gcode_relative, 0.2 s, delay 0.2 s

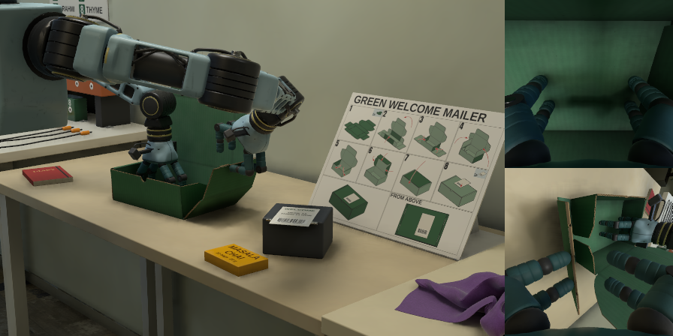R 479 -159 132, -6 70 -71, -6 71 70, 36, tips 19 -26 110, 19 26 111, -19 26 111, -19 -26 110. L 462 79 15, 1 0 -100, -9 100 0, 98, tips 18 56 131, 19 -58 131, -19 -55 131, -19 57 131. Base. Camera -624 -1462 524, 65 72 -23, 74 -67 -1

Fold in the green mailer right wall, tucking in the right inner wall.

T1 G91 G1 X0.0 Y0.0 Z0.0 A0.0 B0.0 C0.0 S36.3
T2 G91 G1 X0.0 Y0.0 Z0.0 A0.0 B0.0 C0.0 S93.4
T2 M100 (index) 0.0 0.9 0.6
T2 M100 (ring) 0.0 -1.1 0.8
